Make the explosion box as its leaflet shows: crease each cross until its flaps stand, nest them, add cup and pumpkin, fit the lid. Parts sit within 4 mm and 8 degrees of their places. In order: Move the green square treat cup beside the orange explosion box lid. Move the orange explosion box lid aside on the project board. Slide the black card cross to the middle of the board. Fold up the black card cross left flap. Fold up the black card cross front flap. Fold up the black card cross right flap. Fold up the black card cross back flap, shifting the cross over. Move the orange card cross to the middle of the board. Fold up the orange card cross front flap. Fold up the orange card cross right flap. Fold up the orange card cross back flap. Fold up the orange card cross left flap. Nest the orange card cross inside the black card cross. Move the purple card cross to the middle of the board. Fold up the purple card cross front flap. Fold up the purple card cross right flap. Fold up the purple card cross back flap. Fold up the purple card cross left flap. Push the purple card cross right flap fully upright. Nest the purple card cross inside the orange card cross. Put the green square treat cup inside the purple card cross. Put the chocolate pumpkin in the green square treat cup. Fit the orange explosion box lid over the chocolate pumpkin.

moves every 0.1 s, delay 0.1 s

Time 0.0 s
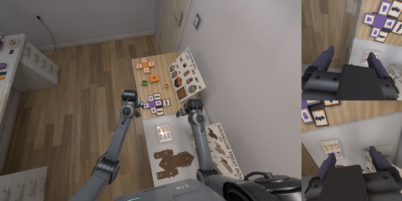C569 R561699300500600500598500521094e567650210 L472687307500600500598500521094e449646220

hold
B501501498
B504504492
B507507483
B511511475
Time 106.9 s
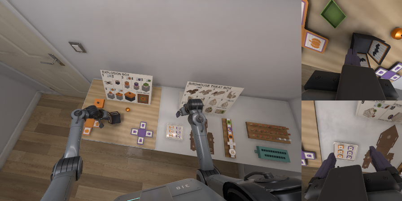C569 R564701301500600500598500519094e568652211 L413728303510599501598490515000e412639226

L501501527500517500500
L502502525500517500500
L502501522500514500500
L502501513500508500500
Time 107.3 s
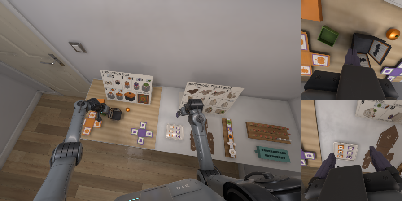C569 R563701302500600500598500519094e568652211 L413728314510599498599490489000e413631242

hold
hold
hold
L500501499500500500540
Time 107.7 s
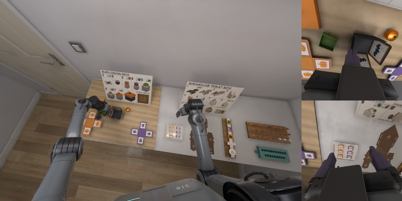C569 R564701301500600500598500519094e568652211 L413728316510599498598490485000e414628247

L500501499500500500540
L500501499500500500540
L500501500500500500540
L500500500500500500540
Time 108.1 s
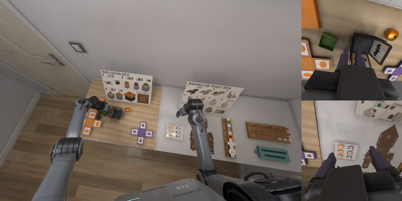C569 R564701301500600500598500519094e568652211 L413728316510599498598489484029e414628247

L500499500500499500540
L500500500500499500534
L500500500500500500500
hold
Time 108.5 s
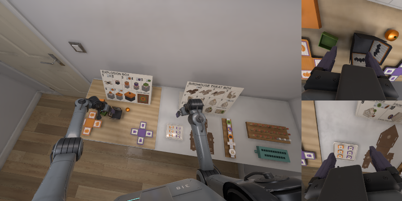C569 R564701301500600500598500519094e568652211 L413728316510599498598489485084e414628247

hold
L500499500
L500493500
L500487500
L499484499
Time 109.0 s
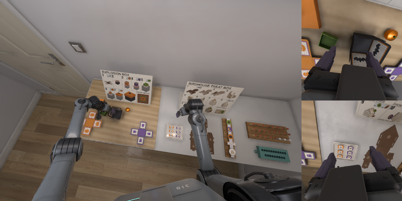C569 R564701301500600500598500519094e568652211 L413726316510599498598490485084e414629246

L500485500
L500491500
L500497500
hold
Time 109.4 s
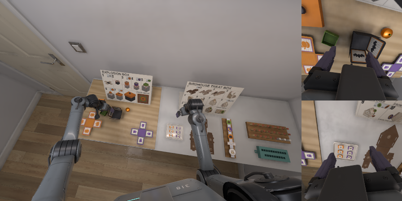C569 R564701302500600500598500519094e568652211 L413721316510599498598490485084e412629244

hold
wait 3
L499500500
L497500499501501500500
L493500497503502499500e499508489
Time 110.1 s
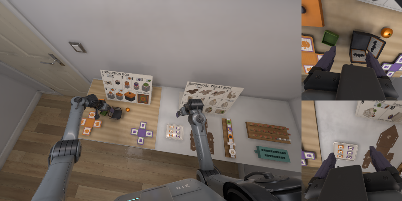C569 R564701301500600500598500519094e568652211 L413721316510599498598489485084e412629244

L488501494503502499500e501512483
L482501490503502499500e501513480
L475500487503502500500e501514477
L466500480503501502500e501515473
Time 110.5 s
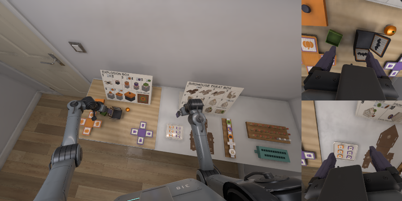C569 R564701302500600500598500519094e568652211 L406721313512599503597489481084e412635236

L459500473502500503500e501515470
L454500466501499503500e501513470
L452500460500499504500e501512470
L452500456499498505500e501511471
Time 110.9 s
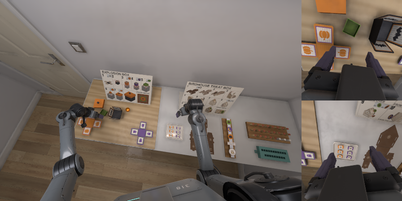C569 R564701301500600500598500519094e568652211 L390720302509599505598492481084e412640226

L455499454498498504500e502509473
L461498456497498504500e502506477
L469498463497498504500e502504481
L478498472497499503500e501503487
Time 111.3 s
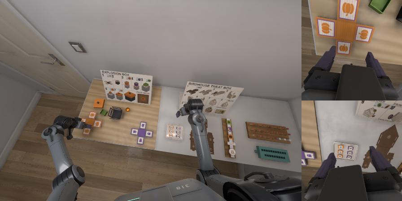C569 R563701301500600500598500519094e568652211 L370720283503600503599498483084e413643214

L488499484e500502493
L495499494
hold
hold
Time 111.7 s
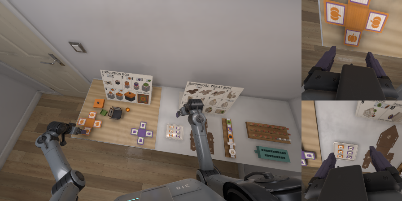C569 R564701301500600500598500519094e568652211 L364719275500600500599500484084e413644210

hold
L501507500
L501515500500499500500
L501522500
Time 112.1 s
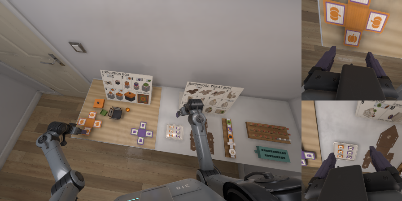C569 R564701301500600500598500519094e568652211 L364722275500600500599500485084e412644210

L500526500
L500523500
L500517500
L500509500
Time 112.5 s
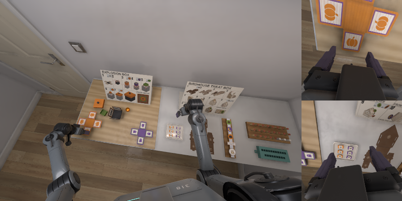C569 R564701301500600500598500519094e568652211 L364731275500600500599500485084e409643210

hold
hold
hold
L500507500
L499513500
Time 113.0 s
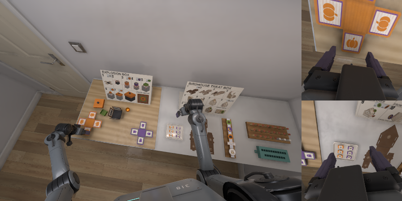C569 R564701301500600500598500519094e568652211 L364733275500600500599500485084e409642210

L499518500
L499520499
L500518499
L500514500
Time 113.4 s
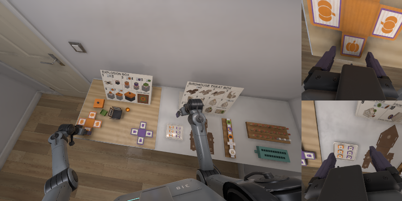C569 R564701301500600500598500519094e568652211 L364740275500600500599500485084e407641213

L500507501
L500502500
hold
hold
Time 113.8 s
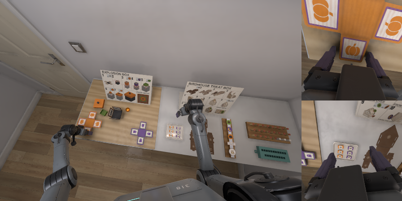C569 R564701301500600500598500519094e568652211 L364744275500600500599500485084e406640216

L500500500500500500476
hold
hold
hold
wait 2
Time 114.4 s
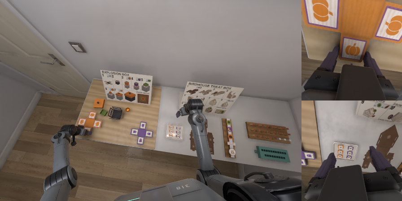C569 R564701301500600500598500519094e568652211 L364744274500600500599500485065e406640215

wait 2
L500499500500500500494
L501491500
L503483498
L511481490
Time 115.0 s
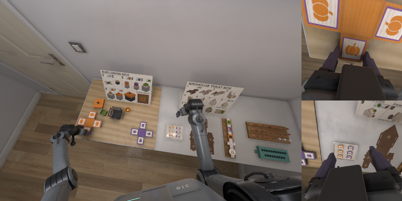C569 R564701302500600500598500519094e568652211 L364741274500600500599500485065e407641214

L521483482
L531490473
L537497468
L540501468
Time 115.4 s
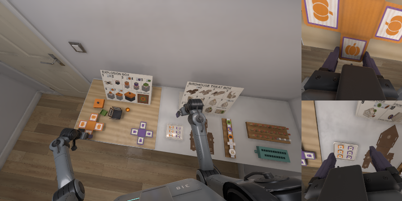C569 R564701301500600500598500519094e568652211 L374735265500600500599500485065e414646201

L541501471
L543500474
L545501477
L547501481
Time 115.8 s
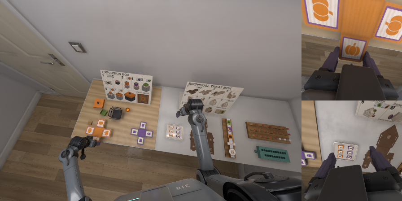C569 R564701301500600500598500519094e568652211 L392735253500600500599500485065e427649184

L547501484
L546502485
L542504487500501500500
L530511491
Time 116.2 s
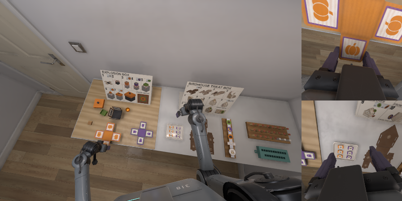C569 R564701301500600500598500519094e568652211 L413736245500600500599500485065e436647171

L517517496
L507518498
L502517499
L499516500
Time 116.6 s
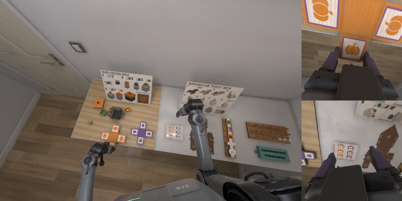C569 R564701301500600500598500519094e568652211 L419743244500600500599500484065e434646167

L500514500
L500508500
L500503500
hold
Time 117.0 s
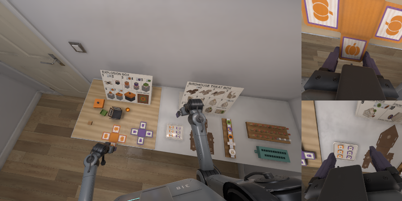C569 R564701301500600500598500519094e568652211 L419748243500600500599500484065e431646169

hold
L499500500499500500520
hold
hold
hold
